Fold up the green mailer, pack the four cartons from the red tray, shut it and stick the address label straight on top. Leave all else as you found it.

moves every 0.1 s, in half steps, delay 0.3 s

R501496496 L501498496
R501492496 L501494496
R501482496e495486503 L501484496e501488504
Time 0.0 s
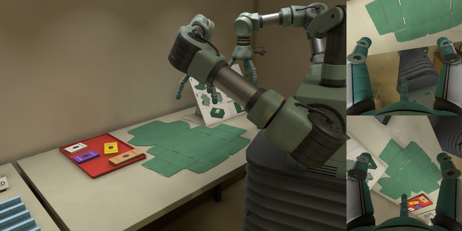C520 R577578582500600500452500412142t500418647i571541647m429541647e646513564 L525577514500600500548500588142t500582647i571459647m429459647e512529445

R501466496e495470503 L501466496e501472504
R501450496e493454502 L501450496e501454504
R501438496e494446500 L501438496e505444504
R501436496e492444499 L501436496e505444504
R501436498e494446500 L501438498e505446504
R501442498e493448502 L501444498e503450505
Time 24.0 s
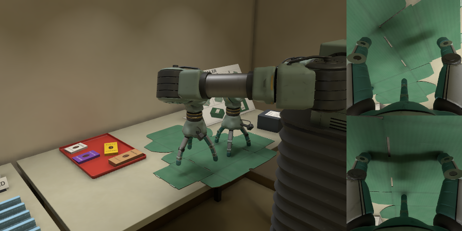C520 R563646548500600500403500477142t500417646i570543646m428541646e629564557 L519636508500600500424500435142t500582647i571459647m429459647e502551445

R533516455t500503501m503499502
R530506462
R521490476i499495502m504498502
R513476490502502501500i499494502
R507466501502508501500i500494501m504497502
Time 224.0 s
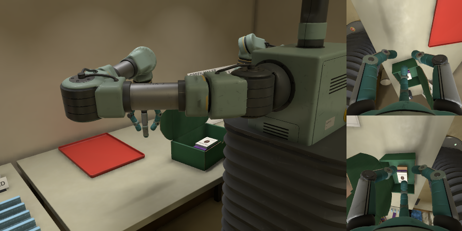C520 R567596559484599504526508404038t500473646i523514647m477513647e644557569 L476597481499598517409492542037t500527646i523487646m477487646e454546406

B472444532
B473445532
B476450529
B480459524
B486470518
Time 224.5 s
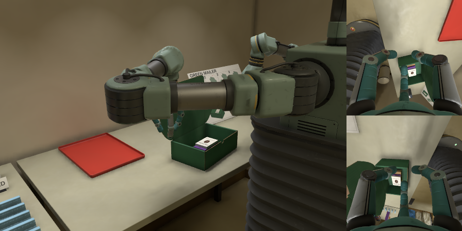C520 R580596562483598502534508406038t500473646i523514647m477513647e657557580 L495596478497598517406492534037t500527646i523487646m477487646e482546400

B492483510
hold
hold
hold
hold
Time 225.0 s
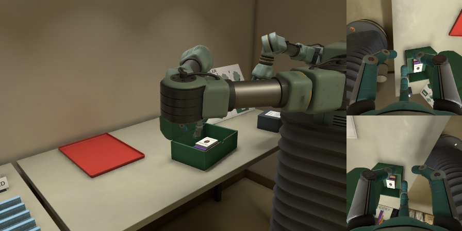C520 R593597568482598500543508410038t500473646i523514647m477513647e665557591 L516596476496599517404491525037t500527646i523487646m477487646e506547397

hold
hold
hold
hold
hold
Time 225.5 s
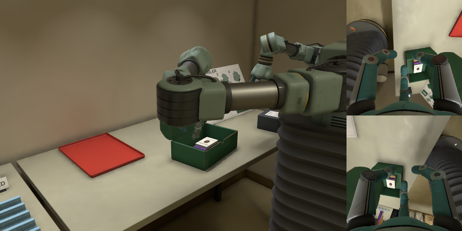C520 R592596567483598501542508410038t500473646i523514647m477513647e666557590 L515597475496598517404492526037t500527646i523487646m477487646e505546397

hold
hold
hold
R471492521499490498500 L475492526499510498500
R438488544497480497500 L444486552497520497500
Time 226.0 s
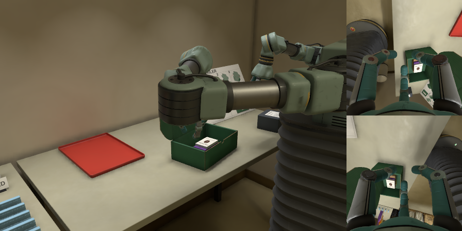C520 R592596567483598501542508410038t500473646i523514647m477513647e666557591 L515597476496599517404492526037t500527646i523487646m477487646e506546397

R410484561496472495500 L421484573496528495500
R404484566498468494500 L414484579495530497500
R406484565498468494500 L417484579495532497500
R407482564497468497500 L420480576497532497500
R410480564497470497500 L420480576499532496500
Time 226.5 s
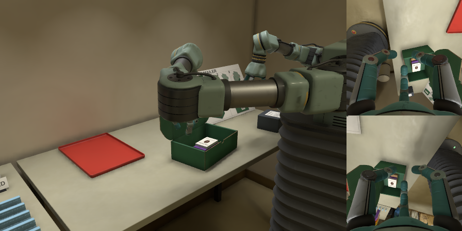C520 R584595573484599498551506414038t500473646i523514647m477513647e658558590 L508595482499599516406494534037t500527646i523487646m477487646e504547404

R409482562496470498500 L422480575499530496500
R413486551499472498500 L432486575499526498500
R419494534499476498500e388500452 L449494571499522498500
R434508502500484500500e409508459 L485508564500514500500
R449518472 L517516556
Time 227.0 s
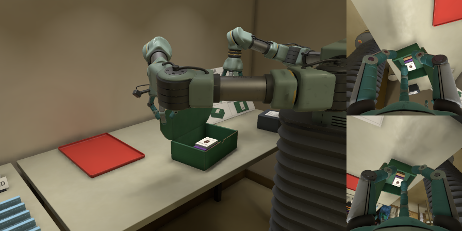C520 R563592588489599491569501428038t500473646i523514647m477513647e636556586 L490592500507599512417499556037t500527646i523487646m477487646e504546425

R461524457 L535522546
R467524454 L539524541
R471524459 L535526536
R473522465 L530524533
R482516476 L521516522
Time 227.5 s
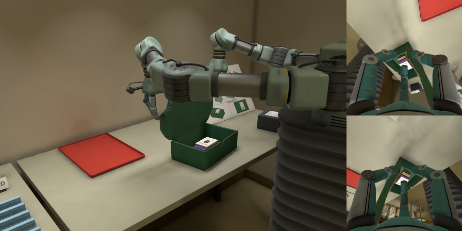C520 R549594589491599489577500437038t500473646i523514647m477513647e620557579 L485593512509599511423500564037t500527646i523487646m477487646e507547442

hold
hold
hold
hold
hold
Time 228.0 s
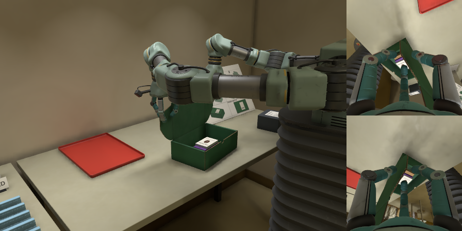C520 R543599582491599489577500436038t500473646i523514647m477513647e616560576 L491599520509599511423500564037t500527646i523487646m477487646e509550447

hold
hold
hold
R503494497
hold
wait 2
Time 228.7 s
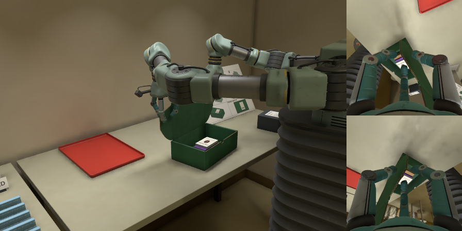C520 R543599582491599489577500436038t500473646i523514647m477513647e616560576 L492599520509599511423500564037t500527646i523487646m477487646e509550446

Rt500504500i497498500m504498500 Lt500497500i497502500m503502500
Rt500505500i496498500m505498500 Lt500496500
R502498499t500505500i496498500m505497500 L502496499t500496500i496502500m504502500
Rt500505500i496498500m505497500 Lt500496500i496502500m504502500
Rt500505500i496497500m505497500 Lt500496500m504502500
Rt500505500i496497500m505497500 Lt500496500i496502500m504502500
